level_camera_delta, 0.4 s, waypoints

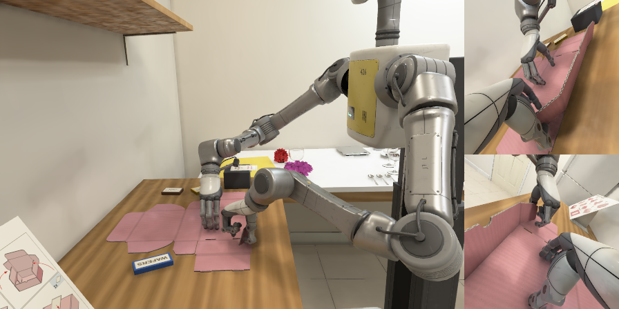R -74 472 996, 2 100 -1, -9 -1 -100, 78, tips 11 3 133, 25 97 136, 6 97 134, -11 99 131. L -2 466 849, -7 100 5, 76 8 -64, 18, tips 16 -26 122, 18 -73 122, 7 -47 79, -11 -43 70. Base. Camera 489, -1 25 97, 100 5 0

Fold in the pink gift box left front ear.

R502511502499500499498t500502501i500500500m501500501r500500500 L482491526501533500483t501490498i501508499m500500497r500500498 B500500500
